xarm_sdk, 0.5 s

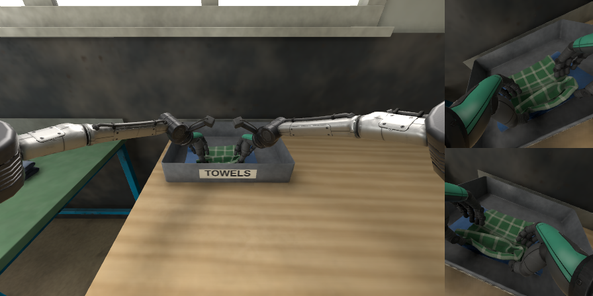R 726 -59 61, 2 37 -93, 100 0 2, 48, tips 15 15 124, 21 78 125, 4 78 125, -12 78 121, -28 80 109. L 728 67 63, 2 -30 -95, -100 0 -2, 47, tips 15 -16 124, 21 -77 126, 4 -78 125, -13 -78 122, -28 -80 109. Base. Head 0 20. Camera 188 0 444, 85 0 -53, 0 -100 0
right.set_servo_cartesian([725.9, -59.5, 60.9, 178.5, -21.9, 90.5])
right.set_gripper_position(421)
right.move_thumb(15.1, 15.4, 124.1)
right.move_index(21.1, 77.9, 125.1)
right.move_middle(3.8, 78.1, 125.1)
right.move_ring(-12.2, 78.4, 121.4)
right.move_little(-27.9, 79.8, 109.4)
left.set_servo_cartesian([728.5, 67.3, 63.5, -178.9, -17.5, -90.5])
left.set_gripper_position(417)
left.move_thumb(14.9, -15.6, 124.5)
left.move_index(21.1, -77.4, 125.7)
left.move_middle(3.9, -77.8, 125.1)
left.move_ring(-13.0, -77.8, 122.1)
left.move_little(-27.8, -79.9, 108.7)
base.move(0.0, 0.0, 0.0)
head.move(0.1, 20.2)

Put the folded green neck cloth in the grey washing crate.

right.set_servo_cartesian([734.6, -61.8, 94.4, 177.5, -21.4, 90.9])
right.move_thumb(15.1, 15.5, 124.2)
right.move_index(21.2, 77.9, 125.1)
right.move_middle(3.8, 78.3, 125.2)
right.move_ring(-13.0, 79.2, 121.9)
right.move_little(-27.6, 79.5, 109.8)
left.set_servo_cartesian([737.2, 68.5, 96.1, -177.5, -17.4, -90.9])
left.set_gripper_position(418)
left.move_thumb(15.2, -15.9, 124.0)
left.move_index(21.1, -77.3, 125.7)
left.move_middle(4.1, -77.7, 124.9)
left.move_ring(-12.6, -77.6, 122.8)
head.move(0.1, 20.3)
